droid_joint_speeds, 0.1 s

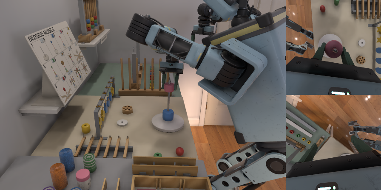R joints 148 64 -101 121 -70 98 -31, 404 -298 322, 0 0 -100, -100 3 0, 110. L joints 140 19 -114 117 -67 91 20, 359 132 208, -16 41 -90, 93 36 0, 48. Torso joints 403. Base. Camera -172 1002 653, 56 -70 -43, -78 -62 -1

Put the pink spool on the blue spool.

[0.00, 0.00, 0.00, 0.00, 0.00, 0.00, 0.00, 0.00, -0.24, -0.56, -0.27, -0.56, 0.23, 0.50, -0.06, 0.57, 0.000, 0.000, 0.000, 0.00]
